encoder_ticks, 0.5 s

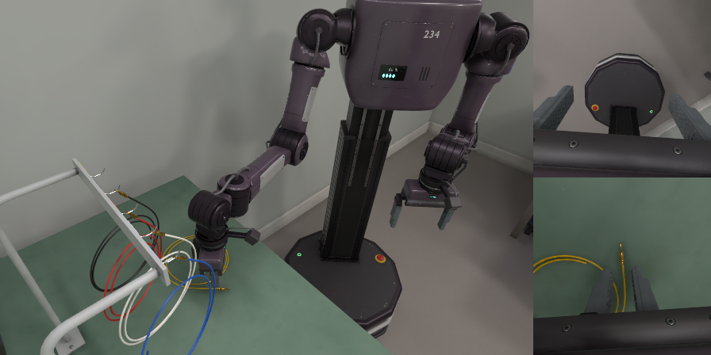R joints 17 9 24 82 6 -100 56, 498 -440 53, 1 0 -100, 100 4 1, 22. L joints -4 2 -31 119 -1 -115 32, 357 47 119, 0 0 -100, 0 -100 0, 110. Torso joints 793. Camera 1001 -313 741, -79 -3 -61, -5 100 2
2242,2148,2321,2976,2116,906,2690,22,2007,2068,1690,3406,2037,739,2414,110,793

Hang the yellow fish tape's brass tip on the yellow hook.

2239,2143,2321,2938,2121,949,2691,15,2007,2068,1690,3406,2037,739,2414,110,793
